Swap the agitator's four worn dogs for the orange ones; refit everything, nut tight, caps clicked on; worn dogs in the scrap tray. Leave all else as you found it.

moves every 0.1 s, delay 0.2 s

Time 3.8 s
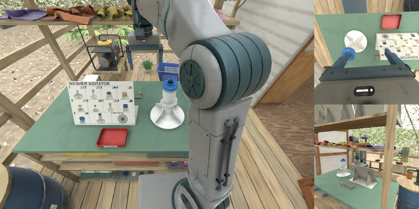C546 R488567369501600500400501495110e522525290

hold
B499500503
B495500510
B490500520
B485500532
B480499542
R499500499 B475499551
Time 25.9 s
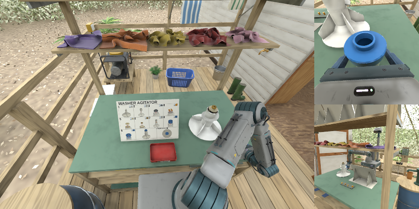C546 R629698349479547586597500524108e599601334

R501489494e498493500
R503479489e499488498
R503474486e502478492
R503473485e506472485
R503473487499500501500e503471486
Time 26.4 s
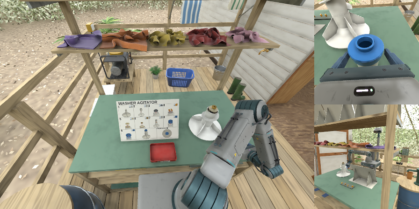C546 R629692346479547586597500524108e598598333

R501474490496501502500
R496475497490502504500
R491475504484503506500
R484473514473505510500e445459521
R477472522464508514500e428460526
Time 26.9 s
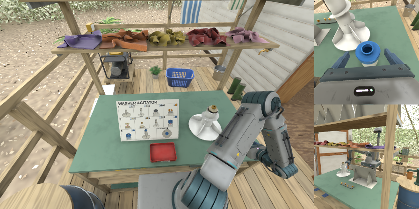C546 R629678342479554581598506521108e596583329

R474469528462511513500e421466524
R474468528464513510500e425477519
R475467528467516507500e430487515
R475466529470517505460e437495513
R475466530473519502460
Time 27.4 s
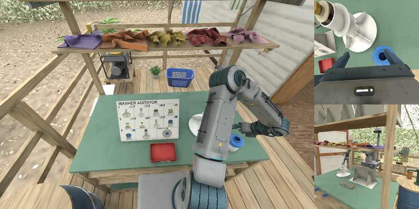C546 R618662353475588541595531490108e562565340

R476467531476520499460
R475470533481521496476
R474474535485521494500
R473485537489521492500e459518507
R474495538493520491500e461522508
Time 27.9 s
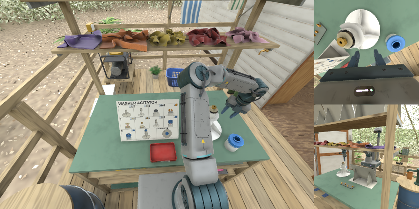C546 R605645370485599508583517447044e533565345

R478501532496516492500e469520506
R484502523498512494500e479515504
R492502512500507497500
hold
hold
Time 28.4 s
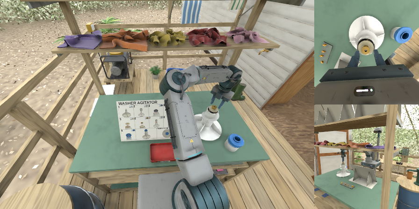C546 R594643386500600500565500424044e516574348

hold
R501506499
R501512498
R501514499
R501512500
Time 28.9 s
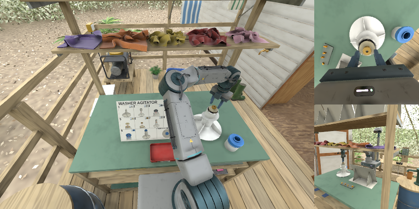C546 R594645386500600500564500423044e515575348

R500507500
hold
hold
R500500500500500500460
R500500500500500500460
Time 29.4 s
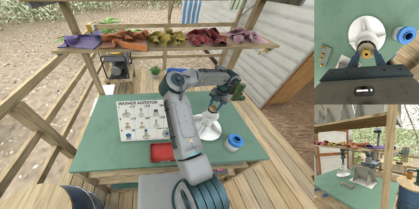C546 R594649386500600500564500424044e515576349

R500500500500500500471
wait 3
R500500500500478500500
R500500500500455499500e504489495
R500500500500445499500
R500500500500445500500
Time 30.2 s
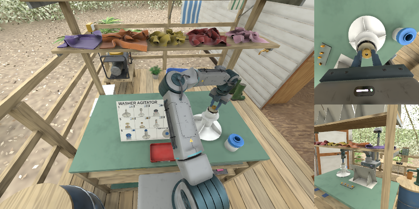C546 R594649386500600500572500431029e515575349

R500500500500444500500e508484493
R500500500500444500500
R500500500500444500500
R500500500500445500500e509484491
R500500500501445500500
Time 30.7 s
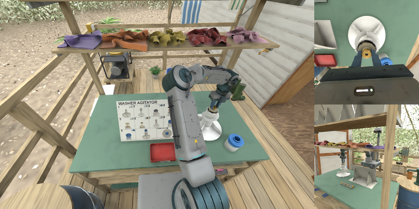C546 R594649386500600500597500525029e519567345

R500500500501445500500
R500499500501444500500e511486491
R500499500500444499500
R500499500501445499500
R500499500501445500500
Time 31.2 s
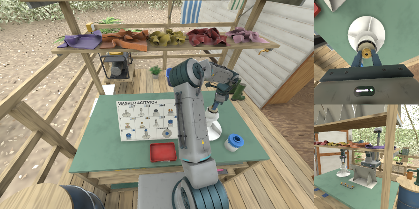C546 R594648386500600500531500595029e525559341

R500499500500445500500
R500499500500444500500e514488490
R499499500500444500500
R499499500501445500500
R499499500501445500500
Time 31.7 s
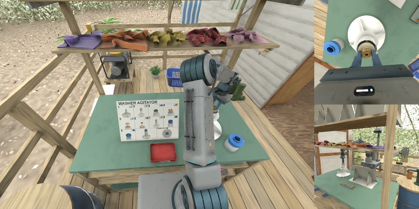C546 R594648386500600500436500577029e533552335

R499499500500444500500e514492491
R499499500500444500500
R499499500500445500500
R499499500500445500500
R499499500500445500500e513494492
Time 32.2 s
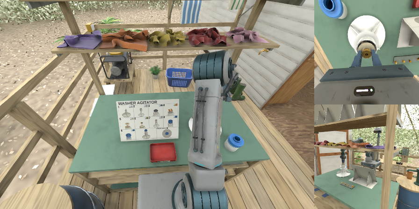C546 R594648386500600500401500486029e540547330

R499499500501444500500
R499499500501444500500
R499499500501445500500
R499499500500449500500e511497493
R499499500500467500500
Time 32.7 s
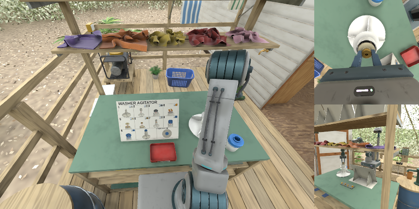C546 R594649386500600500459500409029e548544326

R499499500500487500500
hold
hold
R499499500500501500511
hold
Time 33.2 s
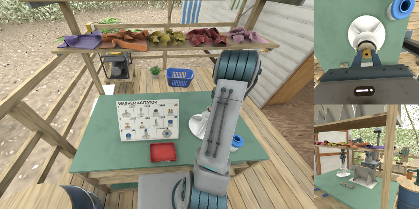C546 R594649386500600500507500400029e552543324

hold
hold
R501500500500504500500
R500500500500522500500
R500500500500542500500
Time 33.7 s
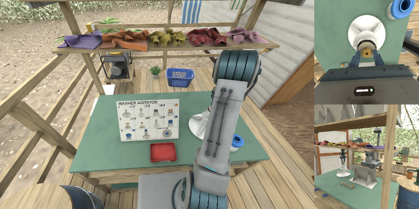C546 R594648386500600500507500400040e552543324

R500500500500552501500
R500500500500554501500e485505508
R501500500500554500500
R500500500499554500500
R500500499499554500500
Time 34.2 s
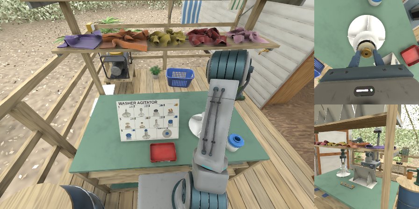C546 R594648386500600500441500419040e547545326

R500501500500554500500
R500500500500554500500e483507510
R500500500500555501500
R500500500500555501500
R501501499499554500500
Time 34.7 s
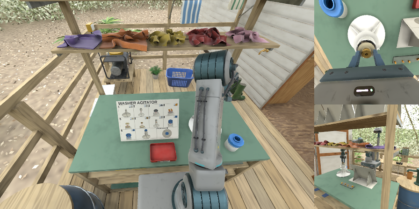C546 R594648386500600500401500515040e537549332

R500500499499554500500e484512511
R500500501500554500500
R500500501500554500500
R500500500500554500500e486513510
R500500500500554501500
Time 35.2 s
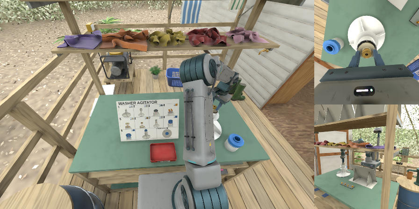C546 R594648386500600500449500586040e531553336

R500500500500554501500
R501500499500554500500e486516511
R500500500500554500500
R499501500500554500500
R501500500500555500500
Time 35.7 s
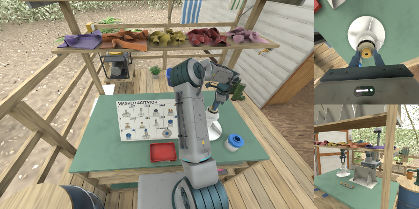C546 R594648386500600500544500590040e524560341

R501500499500555501500e490518510
R500500500500554501500
R500501500499554500500
R500500500499550500500
R500500500500532500500
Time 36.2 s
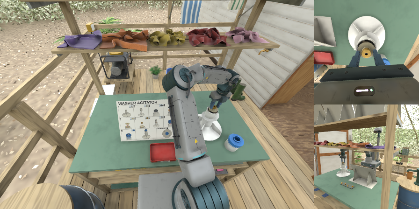C546 R594648386500600500599500512040e518568346

hold
R500500500500502500500
R500500500500500500461
hold
hold
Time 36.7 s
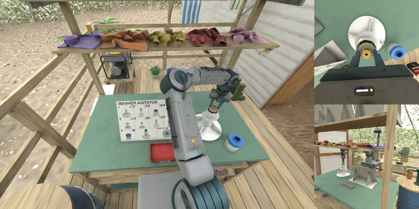C546 R594648386500600500594500465040e517572347

hold
R501500500500496500500e500502501
R501500500500477500500e502496498
R500500500500457500500
R500500500500446500500
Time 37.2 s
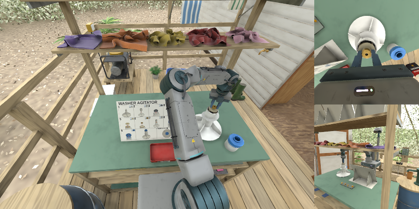C546 R594648386500600500595500470028e517572348

R500500500500444500500e509484492
R500500500501443500500
R500500500501443500500
R500500500501443500500e510485491
R500500500500444499500
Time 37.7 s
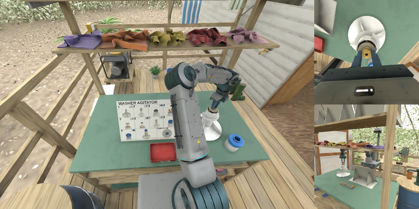C546 R594648386500600500578500563028e521564344

R500500500500444499500
R500500500501443500500
R500500500501443500500e514486490
R500500500501444500500
R500500500500444500500
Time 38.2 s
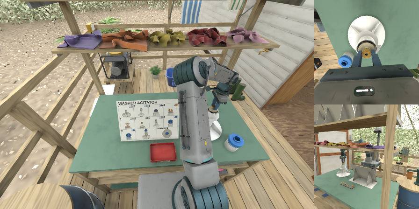C546 R594648386500600500487500599028e527556339

R500499500500443500500
R500499500501443500500
R500499500501444500500e514490491
R500499500501444500500
R500499500500444500500
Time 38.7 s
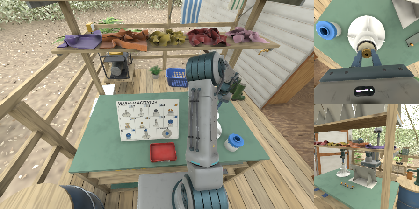C546 R594648386500600500408500540028e536550333

R500499500500443500500
R500499500501443500500
R499499500501443500500e513494491
R499499500501444500500
R499499500500444500500
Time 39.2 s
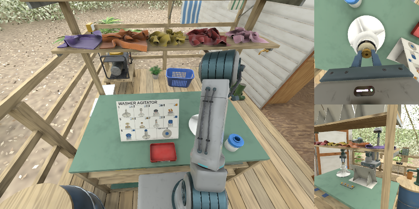C546 R594648386500600500419500442028e544546328

R499499500501444500500
R499499500501443500500
R499499500501443500500
R499499500501444500500e512497492
R499499500501448500500
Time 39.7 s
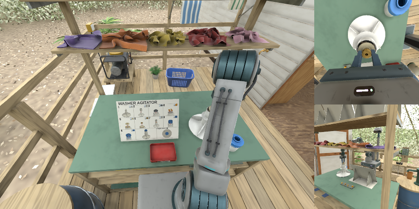C546 R594648386500600499508499400028e551544324

R499499500501466500500
hold
hold
hold
R499499500501500500511
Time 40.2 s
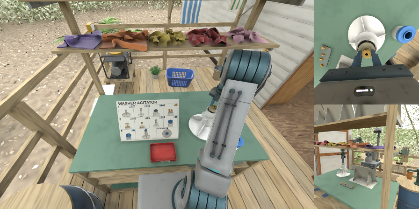C546 R594648386500600500563499423028e556543321

hold
hold
hold
R501501500500512501500
R500500499500534501500
R500500500499550500500
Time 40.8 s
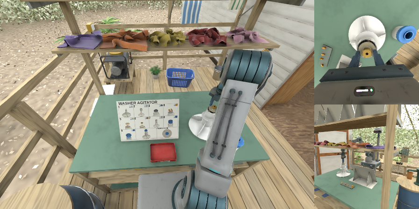C546 R594648386500600500563500423039e556542321

R500500500499555500500e484503509
R500500500500555500500
R500500500500555500500
R500500500500556500500
R500500500499556501500e484506510
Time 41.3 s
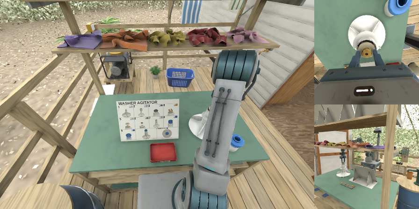C546 R594648386500600500487500401039e550543324

R500500500499556501500
R500500500500555500500
R501501500500555500500
R501500500500556500500
R500500500499556500500e483509511
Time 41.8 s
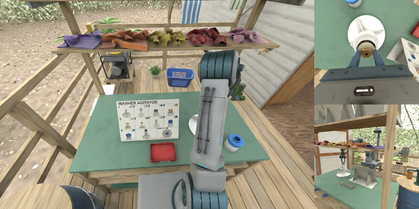C546 R594648386500600500409500459039e543546329

R499500500499555501500
R500500500500555500500
R501500500500556500500e484511510
R500500500500556500500
R499500500500555501500
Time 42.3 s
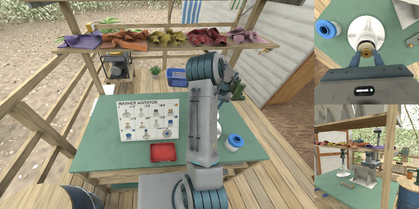C546 R594648386500600500417500555039e535550333

R500500499500555501500e485513511
R501500499500556500500
R500501501499556500500
R500501500500555500500
R501500500500555501500e488516509
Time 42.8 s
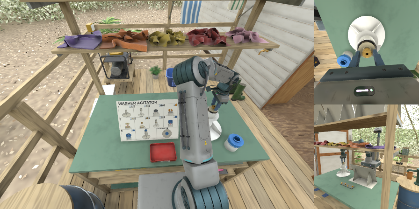C546 R594648386500600500503500600039e526557339

R500500500500555501500
R500500500500556500500
R500500500500556500500e489517509
R500500499500556500500
R501501500499555500500
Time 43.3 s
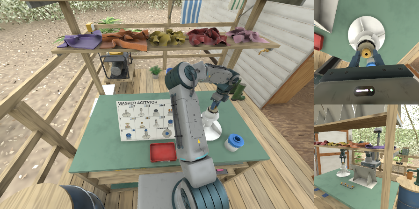C546 R594648386500600500586500550039e521565344

R500500500500543501500e494514507
R500500500500522501500
R500500500500506500500
hold
R500500500500500500461
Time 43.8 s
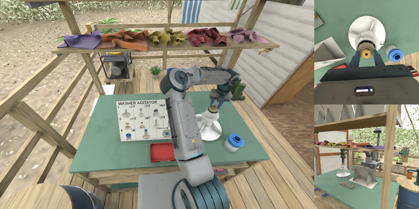C546 R594648386500600500596500473039e517572348

hold
hold
hold
R501500499500487500500
R501500499500465499500
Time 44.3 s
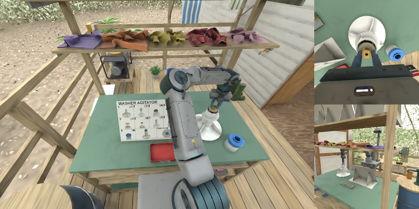C546 R594648386500600500596500472029e517572348

R501500499500450499500
R501500500500444500500e509484492
R500500500500443500500
R500500500501443500500
R500500500501444500500e511484491
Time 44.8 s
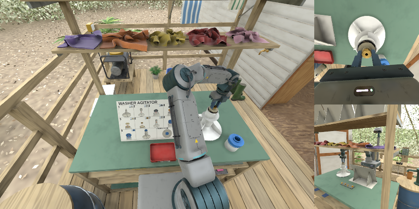C546 R594648386500600500594500534028e520567345

R501500500501444499500
R501500500500444499500
R501500500500443500500
R501500500501443500500e513486490
R500500500501443500500
